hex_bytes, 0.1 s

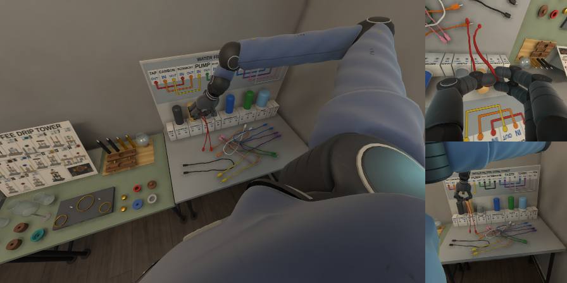R -76 536 597, -39 88 26, -87 -26 -42, 0, tips 0 -11 158, 15 6 160, -15 6 160. Base. Head -34 52. Camera 901, 0 79 62, 100 0 0

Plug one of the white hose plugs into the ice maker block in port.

8028007F9800800800FFF800800800800800800800800800800800800800800
